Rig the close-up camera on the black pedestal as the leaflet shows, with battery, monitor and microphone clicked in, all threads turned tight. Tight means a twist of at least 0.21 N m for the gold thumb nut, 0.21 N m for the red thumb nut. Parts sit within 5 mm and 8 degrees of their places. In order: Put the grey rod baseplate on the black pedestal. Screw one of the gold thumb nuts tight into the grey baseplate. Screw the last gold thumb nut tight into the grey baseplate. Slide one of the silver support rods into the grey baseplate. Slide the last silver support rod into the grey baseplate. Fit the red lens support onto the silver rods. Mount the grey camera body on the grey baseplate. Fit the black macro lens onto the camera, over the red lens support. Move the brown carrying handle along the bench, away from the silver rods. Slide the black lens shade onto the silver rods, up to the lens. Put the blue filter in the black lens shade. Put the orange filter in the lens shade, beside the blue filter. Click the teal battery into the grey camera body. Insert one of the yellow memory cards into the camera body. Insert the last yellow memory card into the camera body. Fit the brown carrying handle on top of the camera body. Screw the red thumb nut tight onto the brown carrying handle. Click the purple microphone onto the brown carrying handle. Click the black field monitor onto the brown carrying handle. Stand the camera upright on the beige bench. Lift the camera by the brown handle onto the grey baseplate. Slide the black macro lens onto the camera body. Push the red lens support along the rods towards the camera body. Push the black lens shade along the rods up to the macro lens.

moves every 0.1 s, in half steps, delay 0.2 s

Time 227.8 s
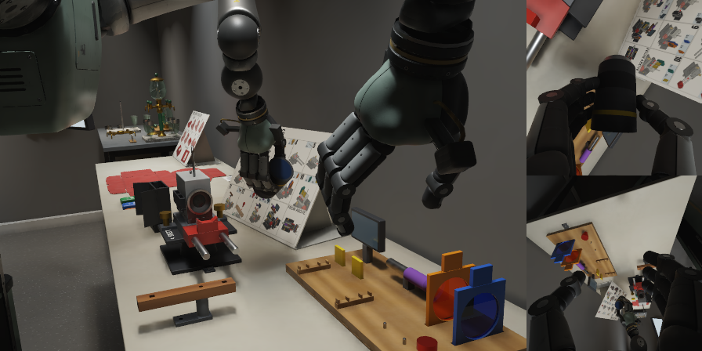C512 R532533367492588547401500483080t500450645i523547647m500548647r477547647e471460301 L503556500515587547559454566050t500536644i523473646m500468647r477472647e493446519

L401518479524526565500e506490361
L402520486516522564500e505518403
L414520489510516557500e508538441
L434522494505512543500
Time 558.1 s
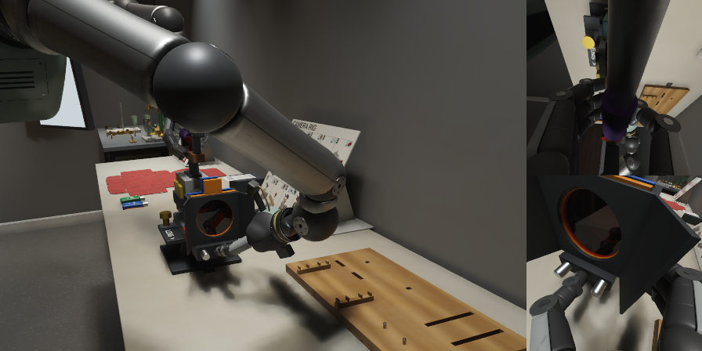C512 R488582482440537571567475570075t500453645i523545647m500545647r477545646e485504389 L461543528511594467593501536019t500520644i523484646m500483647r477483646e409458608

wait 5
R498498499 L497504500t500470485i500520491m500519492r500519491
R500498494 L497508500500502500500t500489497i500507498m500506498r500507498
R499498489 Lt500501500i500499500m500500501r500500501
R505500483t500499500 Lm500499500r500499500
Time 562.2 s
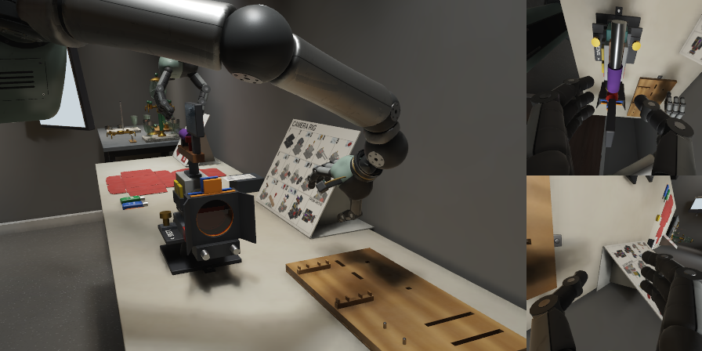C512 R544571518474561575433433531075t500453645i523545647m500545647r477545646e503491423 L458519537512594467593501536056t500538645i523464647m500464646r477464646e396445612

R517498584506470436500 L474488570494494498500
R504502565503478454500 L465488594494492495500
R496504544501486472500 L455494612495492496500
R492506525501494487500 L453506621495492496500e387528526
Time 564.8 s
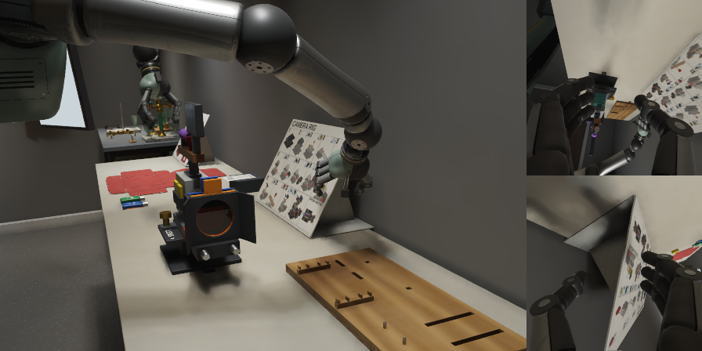C512 R548573541489567573403478506075t500453645i523545647m500545647r477545646e504489439 L429533611526588459585500552056t500538645i523464647m500464646r477464646e339464622

R496500502t500507500i500493500m500493500r500492500
R492504506t500510500i500490500m500490500r500490500
R488508511t500511500i500488500m500488500r500489500
R485510514t500512500i500488500m500488500r500488500
R484510515t500512500i500488500m500488500r500488500
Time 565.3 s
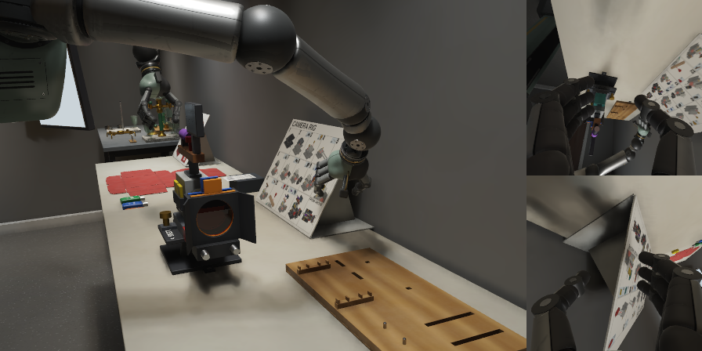C512 R547574543489567573403478506062t500459645i523538647m500538647r477537646e504490440 L429533611526588459585500552056t500538645i523464647m500464646r477464646e339464622

R486510517t500512500i500489500m500488500r500488500
R487510515t500507500i500495500m500494500r500495500
R487510515t500506500i500495500m500495500r500496500
R486508517t500504499m500497499
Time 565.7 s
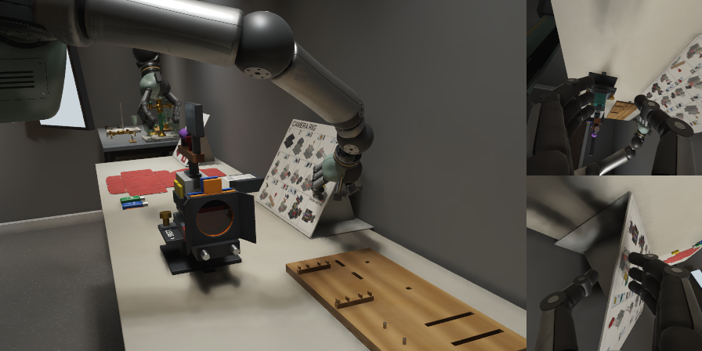C512 R544577547489567573403478505035t500472645i523524647m500524647r477524647e503492443 L429533612526588459585500552056t500538645i523464647m500464646r477464646e339464622

R484508515t500515495i500492498m500491497r500492498
R487508512t500502500i500499500m500499500r500499500
R492506506501500498500t500510497i500495499m500495499r500495499
R495502503t500496502i500502501m500503501r500502501
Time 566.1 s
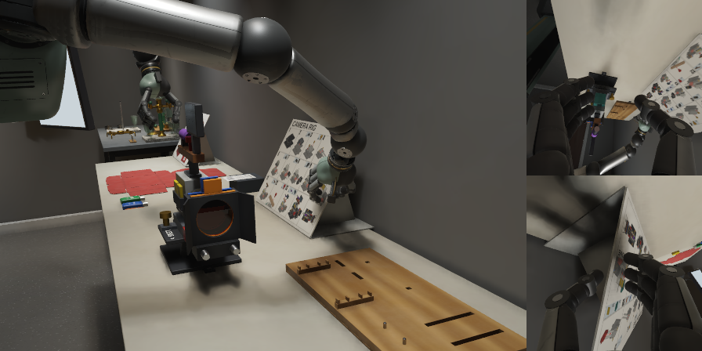C512 R541579551489567573403478506020t500481643i523519646m500518645r477519646e502493446 L429533612526588459585500552056t500538645i523464647m500464646r477464646e339464622

Rr500502501
hold
Ri500502500
hold
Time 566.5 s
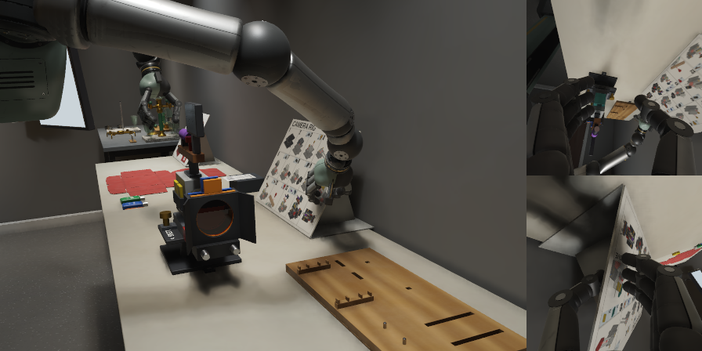C512 R541580552490567573402479505024t500479645i523520647m500520646r477520647e502494446 L429533612526588459585500552056t500538645i523464647m500464646r477464646e339464622

Rt500501500i500498500m500499500r500498500
R498498496500498500500t500505500i500495500m500496500r500495500
hold
R500498497500500500500t500505500i500495500m500496500r500495500
R500498497t500505500i500495500m500496500r500495500
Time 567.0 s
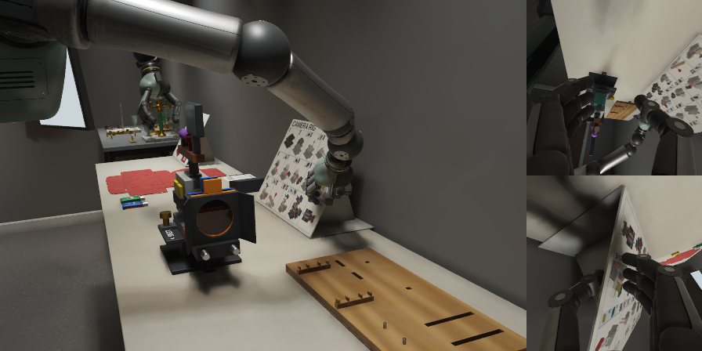C512 R541580552489567573402479505018t500482645i523517647m500517646r477516647e502494446 L429533612526588459585500552056t500538645i523464647m500464646r477464646e339464622

Rt500505500i500495500m500496500r500495500
R498496496t500505500i500495500m500496500r500494500
Rt500505500i500495500m500496500r500494500
Rt500499500i500495500m500496500r500494500
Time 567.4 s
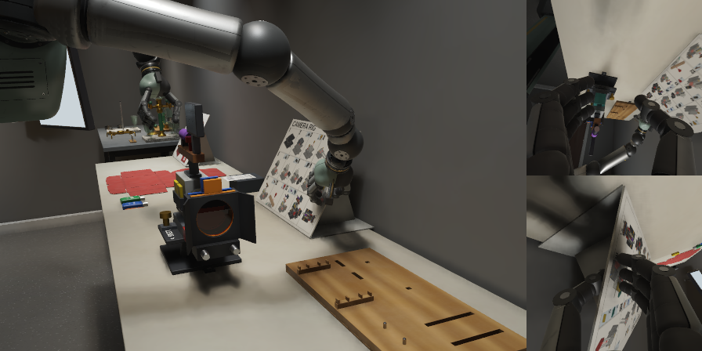C512 R541580552489567573402479505010t500486645i523512647m500513646r477512647e502494446 L429533612526588459585500552056t500538645i523464647m500464646r477464646e339464622

Rt500499500i500495500m500496500r500499499
Ri500500499m500496500r500500499
Rm500496500
Rm500495500
Rt500504499i500498500m500499500r500499500
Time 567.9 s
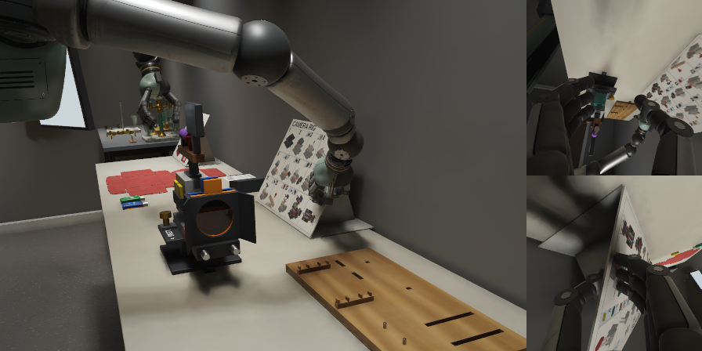C512 R541580552489567573402479505005t500485645i523509646m500508647r477509647e502494446 L429533612526588459585500552056t500538645i523464647m500464646r477464646e339464622

Rt500509496i500495499m500497498r500496498
R498498496t500514494i500492498m500494497r500493498
R495498496t500515493i500492497m500492496r500493497
R495498493500498503500
R492498491502494504500t500513494 L498498496
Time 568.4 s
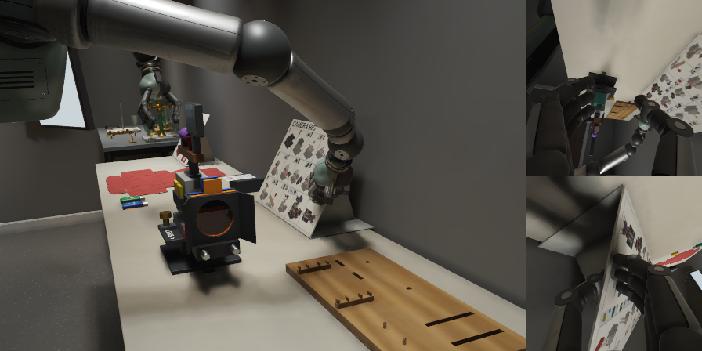C512 R540580551489567573402478505002t500488644i523508646m500508646r477508646e502494446 L429533612526588459585500552056t500538645i523464647m500464646r477464646e339464622

R489498488502492507500
R485498487503490508500
R483498486504490511500
R483500483504490511500
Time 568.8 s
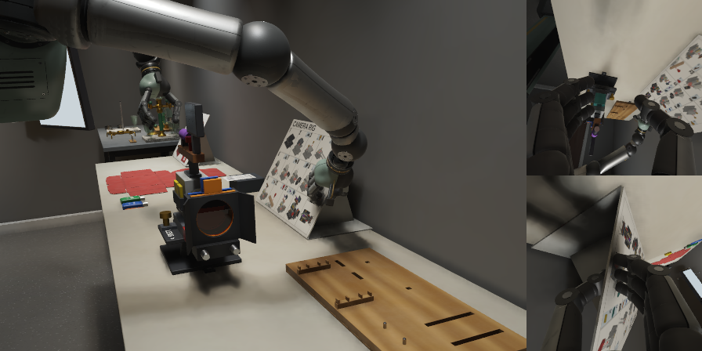C512 R538580550481565573404473498000t500489644i523507646m500507646r477507646e502494447 L429533612526588459585500552056t500538645i523464647m500464646r477464646e339464622

R482500484502488510500
R482500484502488510500t500511495i500492496
R482500484504490511500
R483500486503490508500
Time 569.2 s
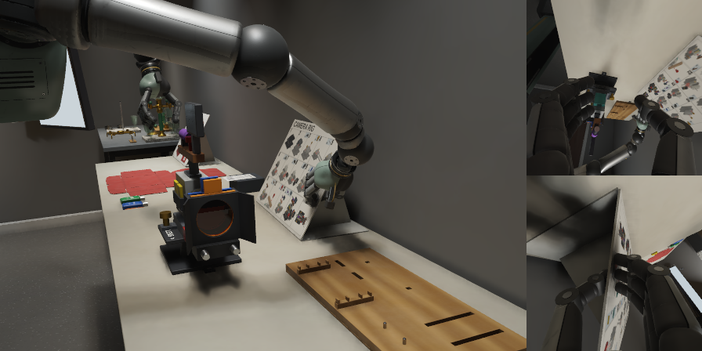C512 R535580547469562572407465490000t500490644i523508646m500507646r477506645e502495449 L429533611526588459585500552056t500538645i523464647m500464646r477464646e339464622

R485500487503490508500
R489500488502492507500
hold
R495498496t500510496i500490496m500493497r500496499
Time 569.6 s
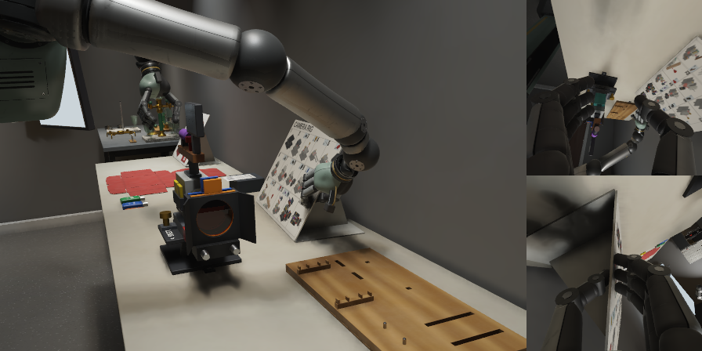C512 R532580545460558571410459483000t500490643i523508646m500507646r477506645e501497451 L429533612526588459585500552056t500538645i523464647m500464646r477464646e339464622

hold
hold
R497500495502498501500t500512495i500489495m500492496r500495498
R492500493502496504500t500515493i500487494m500490495r500494497
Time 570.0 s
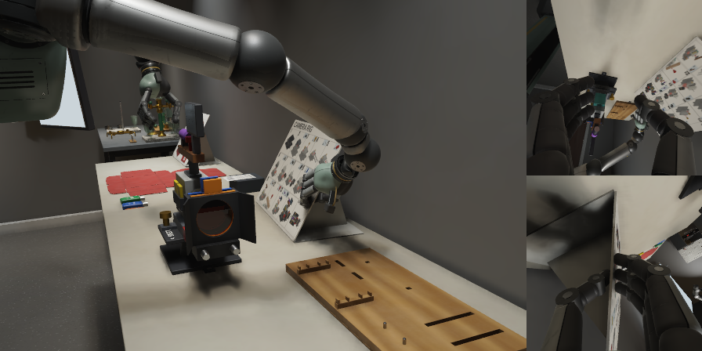C512 R532580545460558571410459483000t500490643i523508646m500507646r477506645e501497451 L429533611526588459585500552056t500538645i523464647m500464646r477464646e339464622

R489500491500492506500
R485500487502490507500r500493497
R485500484502490510500t500515493
R483500483504488511500
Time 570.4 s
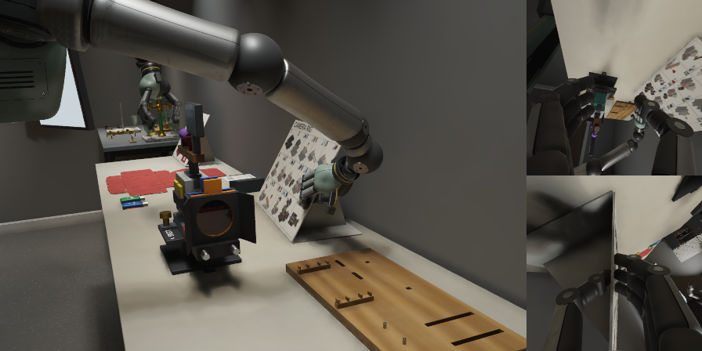C512 R530580543454555570413455478000t500491643i523508646m500506645r477505645e500498454 L429533612526588459585500552056t500538645i523464647m500464646r477464646e339464622

R482500484504488511500i500486493r500494498
R479500484503488508500
R479500484502492507500
R480500483
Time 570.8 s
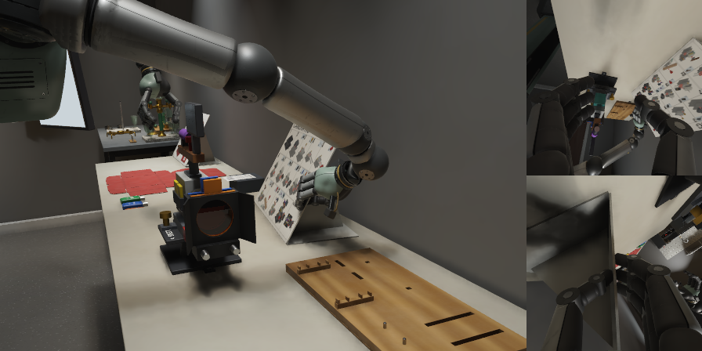C512 R526580541444549567419449470000t500491643i523508647m500506646r477505645e497502459 L429533612526588459585500552056t500538645i523464647m500464646r477464646e339464622

R479500482
R479500482500498500500
R480500483
R482500484i500485492m500489495
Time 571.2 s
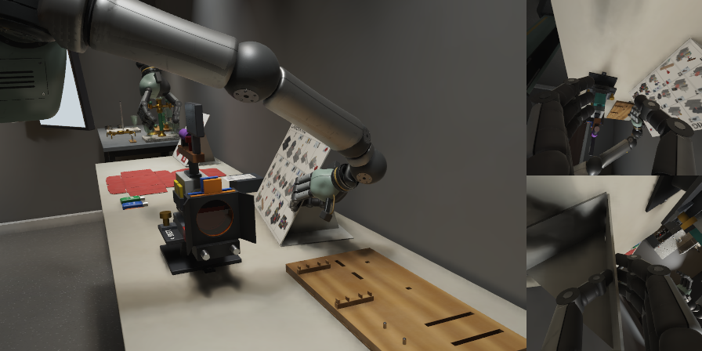C512 R523580538442547566421448468000t500491643i523508647m500506646r477505645e499500454 L429533611526588459585500552056t500538645i523464647m500464646r477464646e339464622

R486500488
R489500491
hold
hold
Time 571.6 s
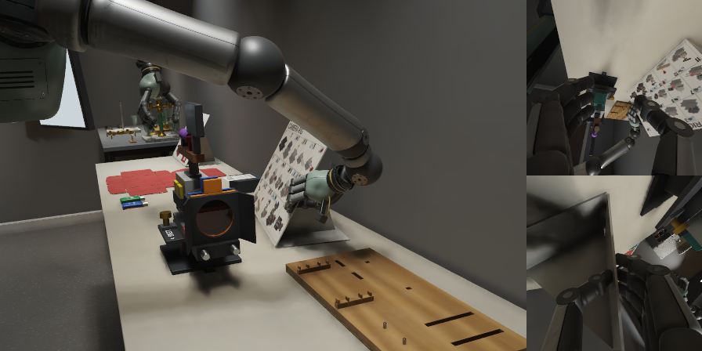C512 R520580536442547566421448468000t500491643i523508647m500506646r477505645e500499449 L429533612526587459585500552056t500538645i523464647m500464646r477464646e339464622

hold
Rt500520489i500480489m500485493r500491495
R496498499500496500500t500522488i500479488m500485492r500490495
R494498500498492499500m500484492r500489495
R493498502500492497500i500478488r500490495
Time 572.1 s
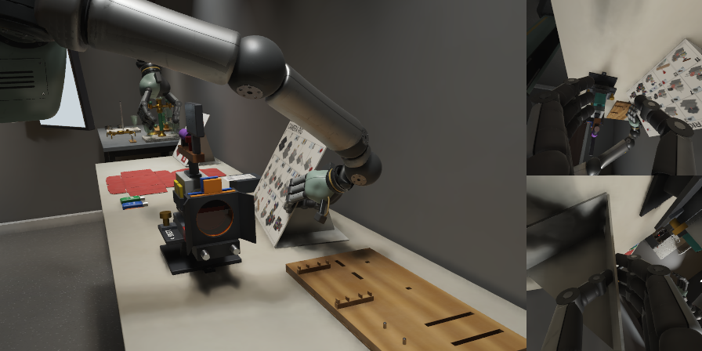C512 R520580536441547565422447467000t500491643i523508646m500506646r477504645e500499450 L429533611526588459585500552056t500538645i523464647m500464646r477464646e339464622

R492498503501492498500
R493500505500490500500
R492500503500490500500
R492498503500492497500
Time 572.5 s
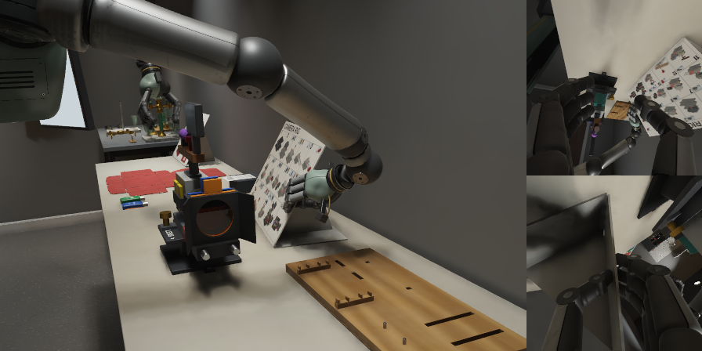C512 R519580537438547562423448463000t500491643i523508647m500506646r477504645e499500455 L429533611526588459585500552056t500538645i523464647m500464646r477464646e339464622

R493498502500492497500
hold
Ri500477486r500491496
hold
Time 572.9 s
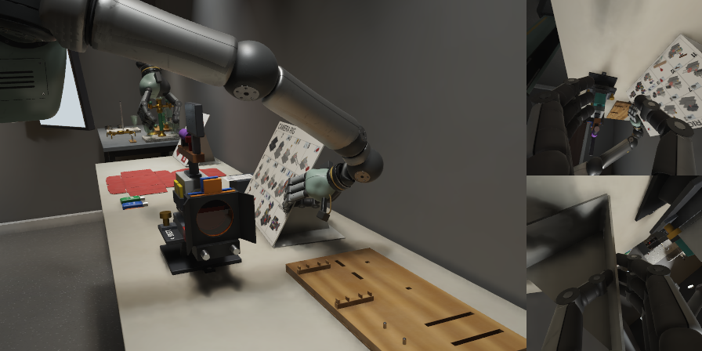C512 R518580538435547559425448459000t500491643i523508647m500506646r477504645e497500459 L429533612526588459585500552056t500538645i523464647m500464646r477464646e339464622

hold
Rt500511495i500488494m500492496r500495498
Rt500501500i500500501m500499500r500499500
Rt500499500i500501500m500501500r500501500
hold
Rt500499499i500500499m500500499r500501499
Ri500501499m500501499
R498496496t500495500i500505500m500505500r500506500
Rt500489501i500511499m500512500r500512501
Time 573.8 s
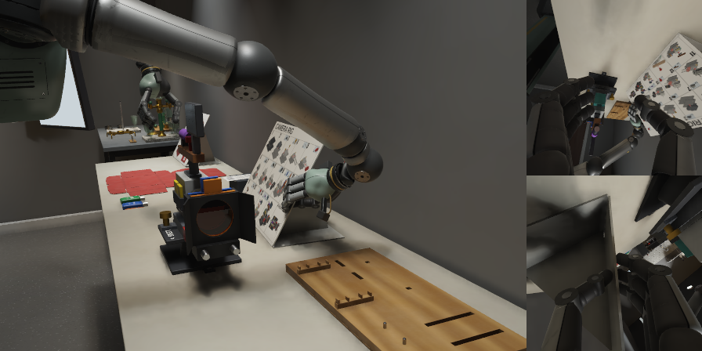C512 R518580538435548559425448459002t500489643i523510647m500508646r477506645e497500459 L429533612526588459585500552056t500538645i523464647m500464646r477464646e339464622

Rt500484502i500512500m500514501r500515502
Rt500485502i500512500m500514501r500515502
Rt500491501
Rt500496500r500506500
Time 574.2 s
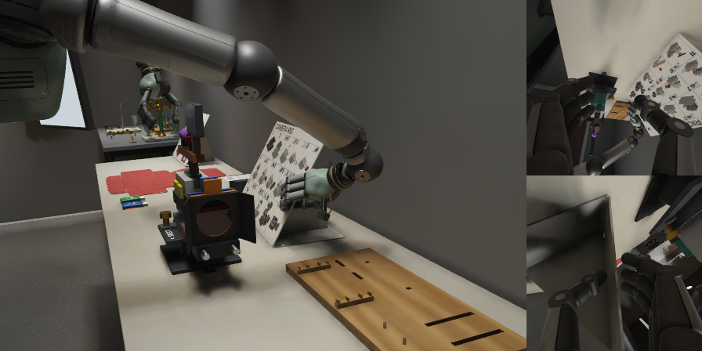C512 R519580538435548559425448459027t500476645i523522647m500521646r477520646e497500459 L429533611526588459585500552056t500538645i523464647m500464646r477464646e339464622

Rt500499500
hold
Rr500501500
hold
R497498495
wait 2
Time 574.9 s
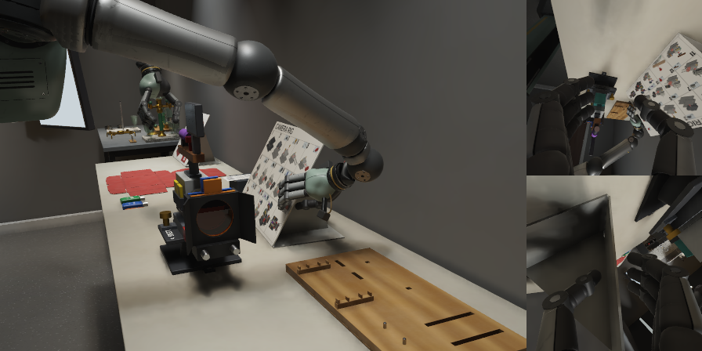C512 R518580538435548559425448459036t500472645i523526647m500526647r477526646e498500459 L429533612526588459585500552056t500538645i523464647m500464646r477464646e339464622

hold
R499494492500504500500t500496500i500503500m500504500r500504500
R503490484500508497500t500493500i500507500m500507500r500507500
R510486474500514494500t500490500i500510500m500510500r500510500
R515482468498518493500t500488500i500511500m500511500r500511500
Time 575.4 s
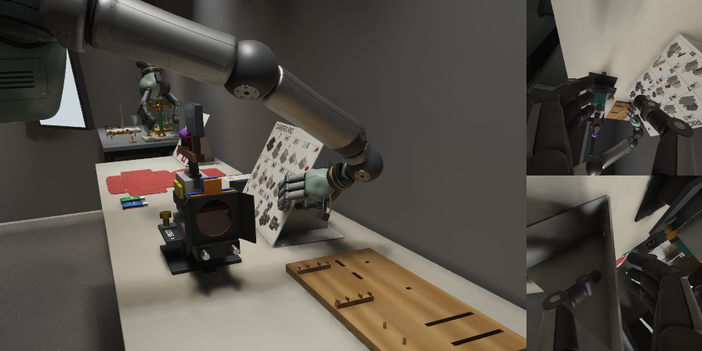C512 R519580537436548560424448461039t500471645i523527647m500528647r477527646e499498455 L429533612526587459585500552056t500538645i523464647m500464646r477464646e339464622

R516478463497522492500t500488500i500512500m500512500r500512500
R516478463497524492500t500487500i500512500m500512500r500512500
R517478465498524490500t500490500i500510500m500510500r500510500
R515480468499522492500t500493500
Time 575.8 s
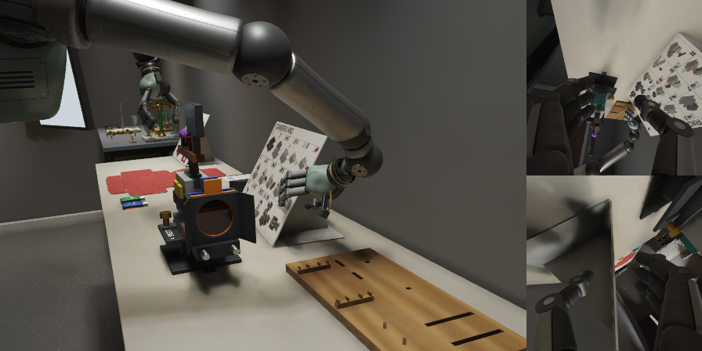C512 R522576531449553568416452474064t500459645i523540647m500540647r477540647e503492435 L430533611526587459585500552056t500538645i523464647m500464646r477464646e339464622

R511484475500516494500
R506490484500510497500
R504492490
R504494490
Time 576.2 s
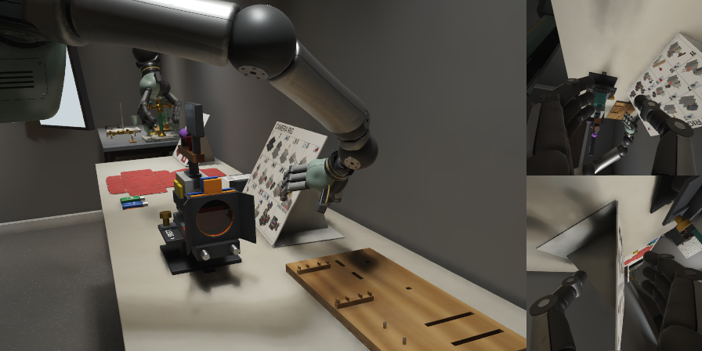C512 R526572525463556574411457487079t500451645i523548647m500548647r477548647e503491422 L429533611526588459585500552056t500538645i523464647m500464646r477464646e339464622

R505492488
R507490482
R506482468500498497500
R503474454498496493500
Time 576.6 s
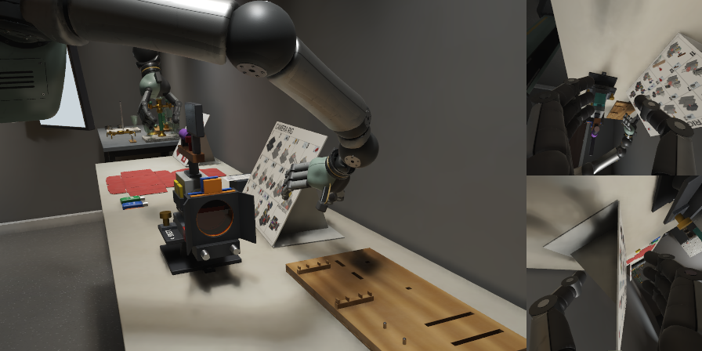C512 R527571523463556574411457488080t500451645i523548647m500548647r477548647e503489421 L430533611526588459585500552056t500538645i523464647m500464646r477464646e339464622

R497460436495492485500
R490450420492486479500
R482438402490482475500
R477430387487478470500
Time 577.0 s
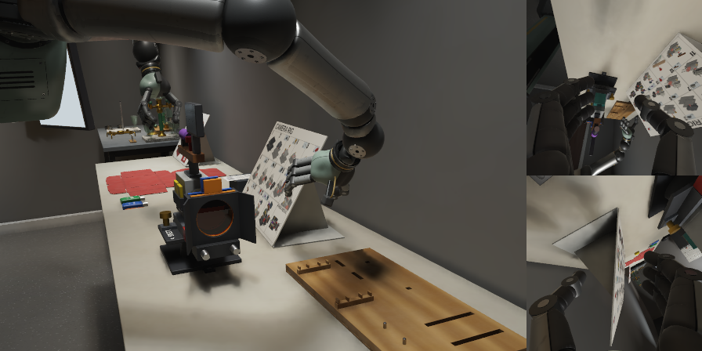C512 R528565512465561571408464485080t500451645i523548647m500548647r477548647e502480409 L430533611526588459585500552056t500538645i523464647m500464646r477464646e339464622

R474426381485474468500
R471426382484472470500
R472428383484470473500
R474430387484470473500
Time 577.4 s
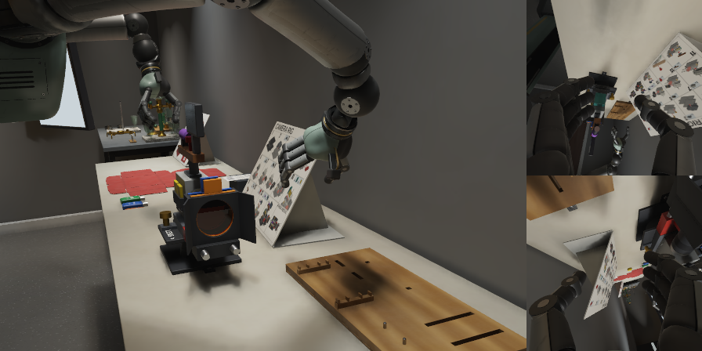C512 R522548484470577557406486470080t500451645i523548647m500548647r477548647e493466390 L429533611526588459585500552056t500538645i523464647m500464646r477464646e339464622

R477440405484474478500
R481452422488480484500
R488466447491486489500
R494480468494490495500
